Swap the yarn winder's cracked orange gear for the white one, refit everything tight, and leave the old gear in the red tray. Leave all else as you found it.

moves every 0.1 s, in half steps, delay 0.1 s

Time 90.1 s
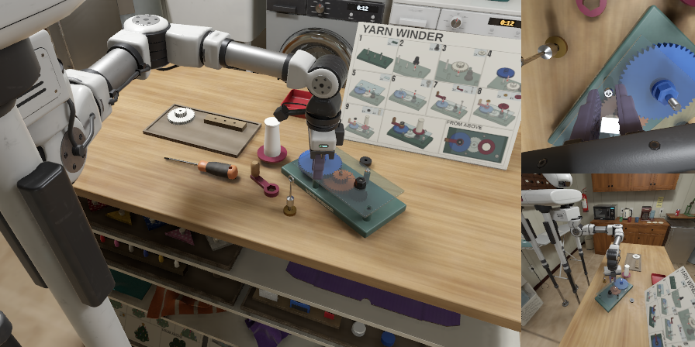C540 R536647423500600500504500600018e449581449

hold
R500500500500500500489
hold
hold
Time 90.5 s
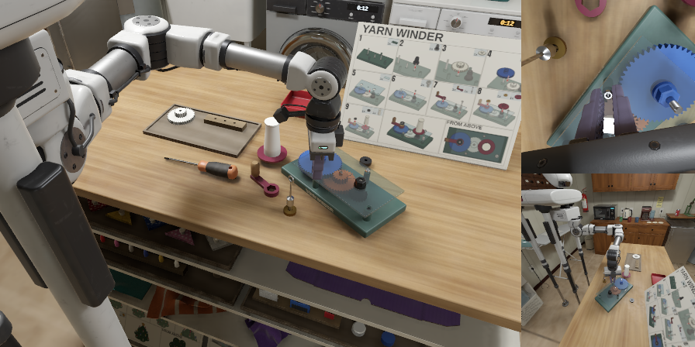C540 R536647423500600500504500600010e449581449

hold
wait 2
R500500500500452500500
R500500500500404500500
R500500500500384500500
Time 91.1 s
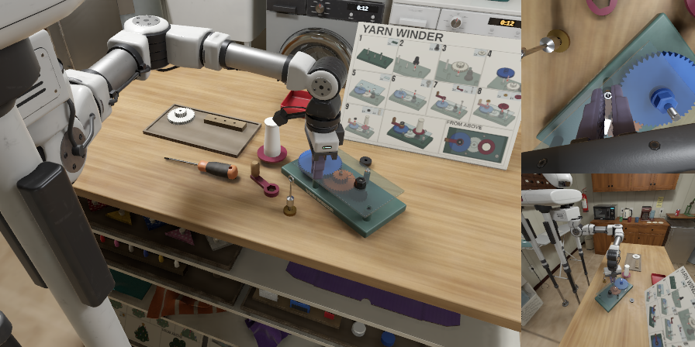C540 R536647423500600500470500595010e449581449

R500500500499382498500
R500500500499382498500e496506501
R500500500500382500500
R500500500500382500500
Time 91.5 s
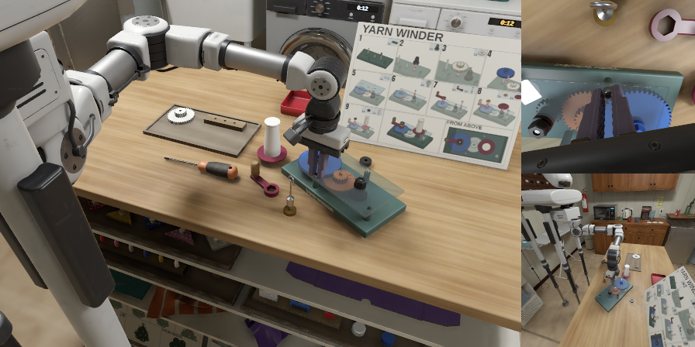C540 R536647423500600500404500529010e449582449

R500500500500382500500
R500500500500382500500
R500500500500382500500
R500500500500382500500
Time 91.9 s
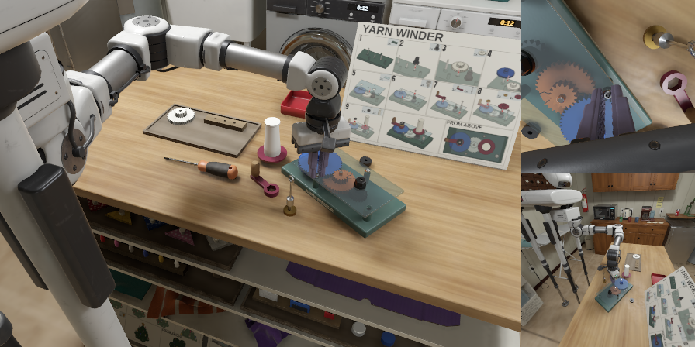C540 R536647423500600500411500455010e449581449

R500500500501384498500
R502500499501384498500
R502500499500382500500e499524498
R500500500500382500500
